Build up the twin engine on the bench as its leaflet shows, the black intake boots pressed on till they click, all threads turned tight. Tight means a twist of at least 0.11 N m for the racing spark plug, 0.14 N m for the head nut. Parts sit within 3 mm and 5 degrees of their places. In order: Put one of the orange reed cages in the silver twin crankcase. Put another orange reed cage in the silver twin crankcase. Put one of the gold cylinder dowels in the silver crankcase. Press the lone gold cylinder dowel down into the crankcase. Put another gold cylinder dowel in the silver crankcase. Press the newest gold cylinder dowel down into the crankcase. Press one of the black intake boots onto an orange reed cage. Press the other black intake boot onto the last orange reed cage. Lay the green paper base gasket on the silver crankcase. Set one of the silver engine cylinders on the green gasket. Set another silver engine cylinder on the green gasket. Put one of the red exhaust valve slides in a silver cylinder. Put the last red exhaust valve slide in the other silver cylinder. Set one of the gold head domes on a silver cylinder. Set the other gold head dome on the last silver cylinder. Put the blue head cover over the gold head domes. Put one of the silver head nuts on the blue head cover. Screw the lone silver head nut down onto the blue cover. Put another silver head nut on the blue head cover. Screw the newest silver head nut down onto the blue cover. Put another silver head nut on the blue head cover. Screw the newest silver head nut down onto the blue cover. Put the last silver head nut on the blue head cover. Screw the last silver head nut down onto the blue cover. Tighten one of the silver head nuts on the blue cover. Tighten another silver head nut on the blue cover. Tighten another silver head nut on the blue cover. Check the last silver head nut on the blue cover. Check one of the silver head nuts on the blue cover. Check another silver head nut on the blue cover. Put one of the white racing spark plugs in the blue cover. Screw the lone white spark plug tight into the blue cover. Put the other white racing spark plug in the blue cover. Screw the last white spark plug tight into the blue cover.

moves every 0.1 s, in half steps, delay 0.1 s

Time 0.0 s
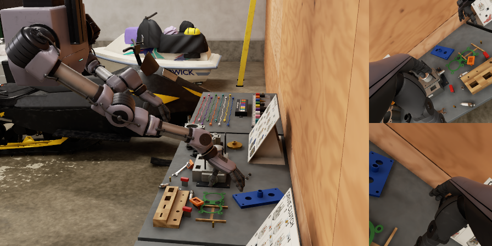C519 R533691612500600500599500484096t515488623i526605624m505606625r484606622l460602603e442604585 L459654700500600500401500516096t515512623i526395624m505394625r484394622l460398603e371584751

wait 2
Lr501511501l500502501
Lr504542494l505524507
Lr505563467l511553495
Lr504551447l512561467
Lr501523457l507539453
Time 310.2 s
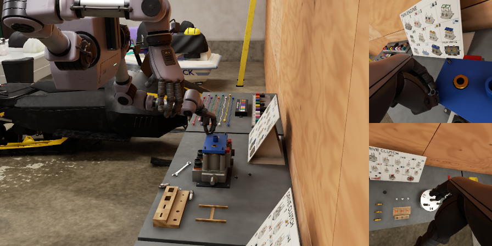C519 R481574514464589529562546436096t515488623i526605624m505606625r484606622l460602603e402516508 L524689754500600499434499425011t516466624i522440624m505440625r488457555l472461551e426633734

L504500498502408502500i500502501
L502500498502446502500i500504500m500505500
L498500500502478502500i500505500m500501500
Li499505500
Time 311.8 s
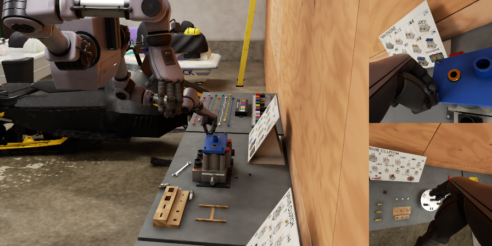C519 R481574514464589529562546436096t515488623i526605624m505606625r484606622l460602603e402516508 L525689753500600500402500480005t516465624i521444625m505446625r488460558l473462553e421622750

L500500502500590500500
L498502502500586500500t500488496r500499499l500499499
L500502504500584500500t500494498i500503499m500503499
L500502504498588502500t499500500i500499500m500499500r500500501l500500501
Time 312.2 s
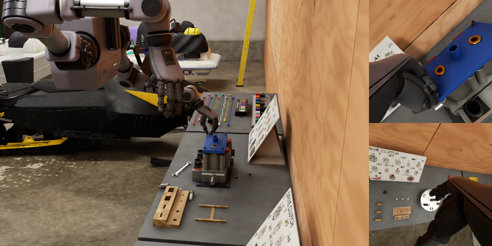C519 R481574513464589529562546436096t515488623i526605624m505606625r484606622l460602603e402516508 L525689753500600501407500536005t516465624i521444625m505447625r488459557l473461552e426615758

L500500502498582502500t499500500r500501501
L500500500498556500500t499501500m500498500
L500500500498526500500i500500499
L498500500500510500500t500501500i500499500m500498500
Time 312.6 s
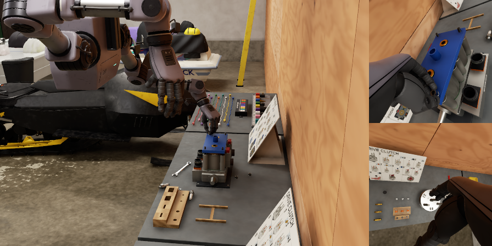C519 R481574514464589529562546436096t515488623i526605624m505606625r484606622l460602603e402516508 L525689753500600500439500579009t516468624i521442625m505445625r488459558l473461552e438613758

Lt500502500i500497500m500496500
Lt500503499m500497500
Lt500501500
L500494500
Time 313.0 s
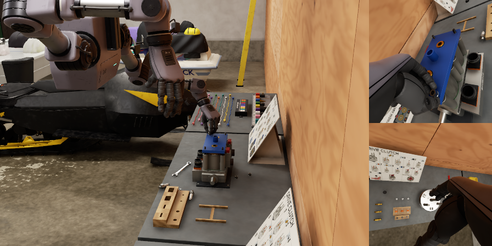C519 R481574514464589529562546436096t515488623i526605624m505606625r484606622l460602603e402516508 L525689753501600500442500582013t516469624i522439625m505442625r488459558l473461553e439613758

L500474502500496502500t500503500i500496500m500494500r500500503l500501502
L500454502500490502500t500502500m500493500r500501505l500501504
L500444502500478500500r500501506l500501505
L500446500500472500500t499500500r500500505l500500504
